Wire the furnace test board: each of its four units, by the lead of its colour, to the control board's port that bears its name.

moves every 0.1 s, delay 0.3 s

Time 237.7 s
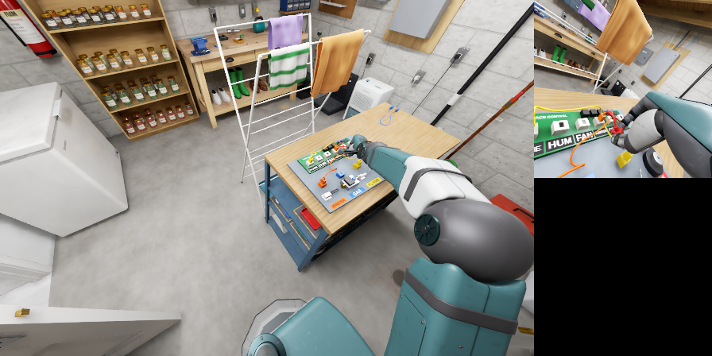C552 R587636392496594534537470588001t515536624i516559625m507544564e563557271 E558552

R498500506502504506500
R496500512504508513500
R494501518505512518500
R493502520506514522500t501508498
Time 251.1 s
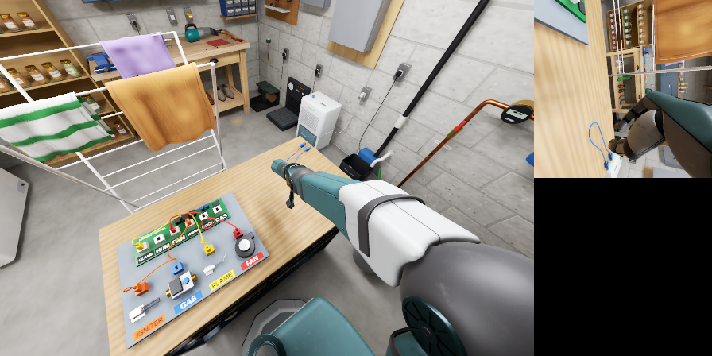C552 R519636364536577553423493563013t515527624i515566625m506543574e541542250 E558552

hold
hold
hold
hold
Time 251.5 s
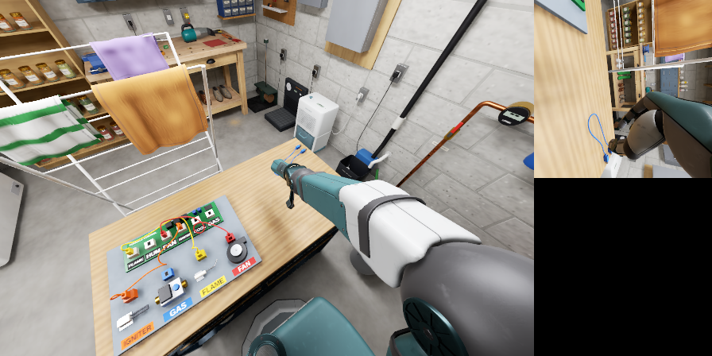C552 R519636363536577553423494563013t515527624i515566625m506543574e541542249 E558552

hold
hold
R510500515500502500500
R518500533500504500500
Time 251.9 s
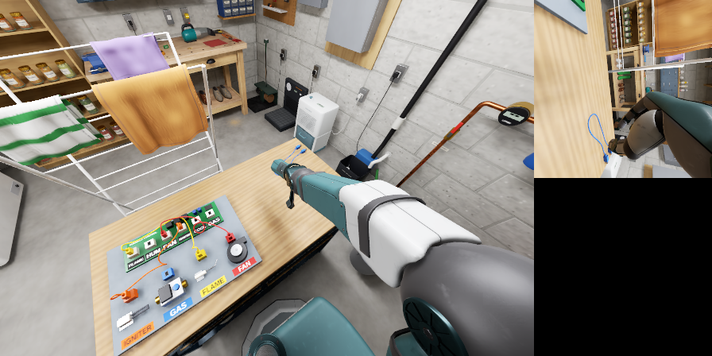C552 R519636364536577553423494563013t515527624i515566625m506543574e541542249 E558552

R523502547500505500500
R526501552500505500500
R527500554501505500500
R528500555501505500500
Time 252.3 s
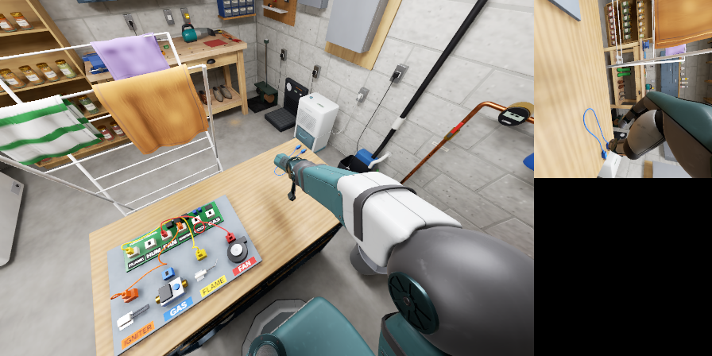C552 R523636373538577551425494566013t515527624i515566625m506543574e541544253 E558552

R529501556501505500500
R528501555501504500500
R528506553501504500500
R526514550501504501500
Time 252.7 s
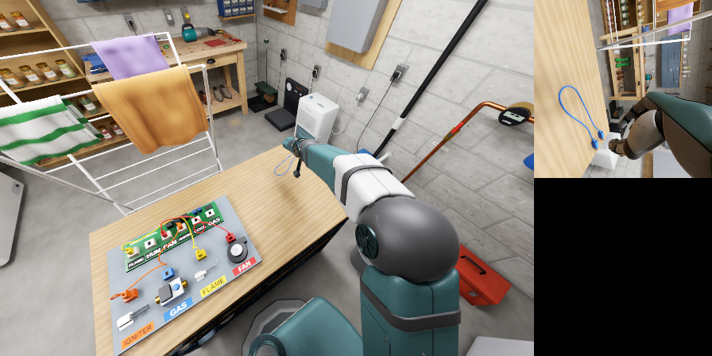C552 R535636399543577547431494572013t515527624i515566625m506543574e544560272 E558552

R522530541
R517543529501501500500
R512544517
R509536510501500500500
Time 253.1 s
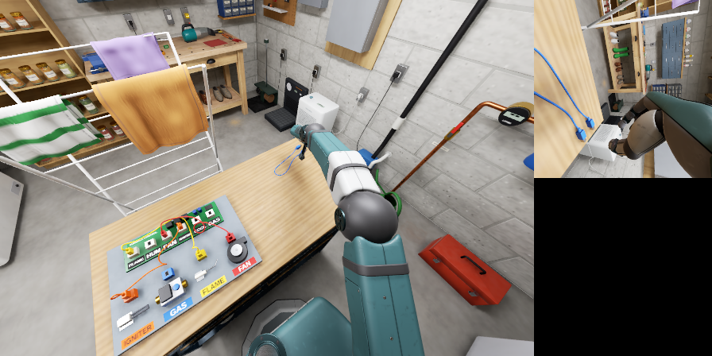C552 R543640418545577545435494576013t515527624i515566625m506543574e546577284 E558552

R506520503
R504508498
hold
hold
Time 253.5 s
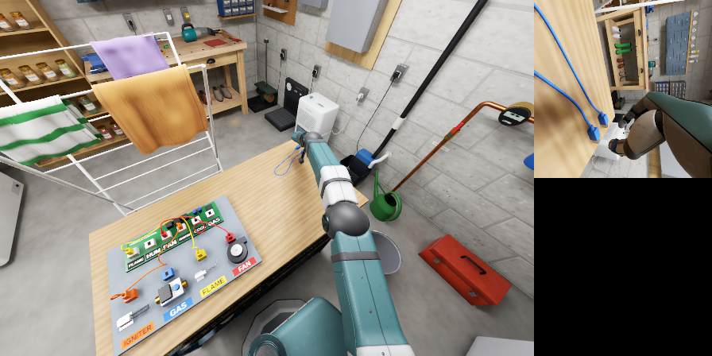C552 R547657426546577544436494576013t515527624i515566625m506543574e547600293 E558552

hold
hold
R504509494t500501500
R505518492
R505522493
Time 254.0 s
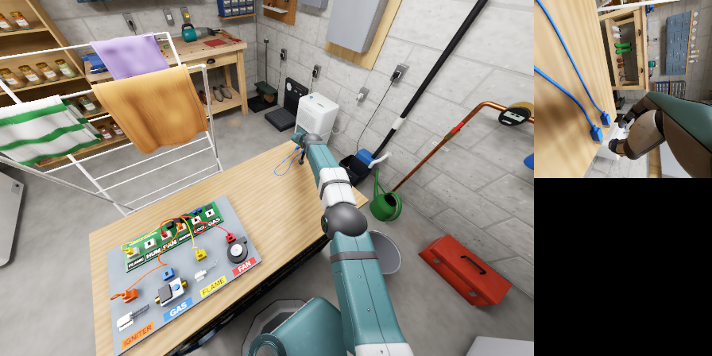C552 R547658426546577545436494576013t515527624i515566625m506543574e547603293 E558552

R505520495
R505517497501500501500t500504499i500496499m500500499
R505512497t500502500i500498500m500501500
R504506497500500500500t500503500i500498500m500500499
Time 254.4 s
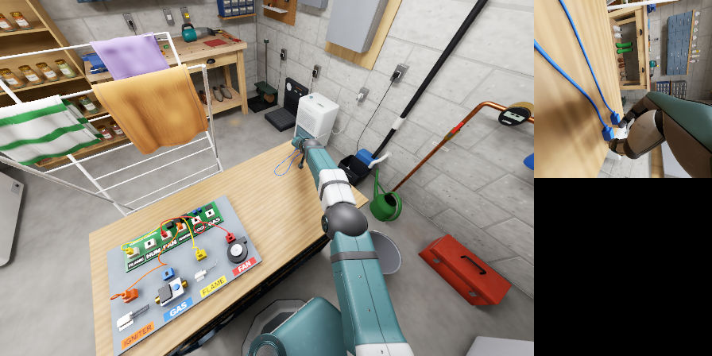C552 R547665425546577545436494576012t515527624i515566625m506543574e548604293 E558552

Rt501506499i501495499m500500497
Rt500501500i500499500m500500501
Rt501504499i500496499m500500499
Rt501504499i500496499m500500497
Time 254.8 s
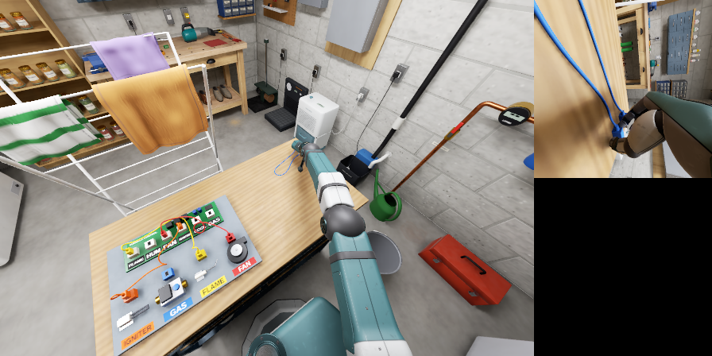C552 R548668425546577545436494577008t515531624i516563625m506543573e548607294 E558552

Rt501505499i500495499m500500497
Rt501503500m500500497
Rt501500500i500500501m500500497
hold
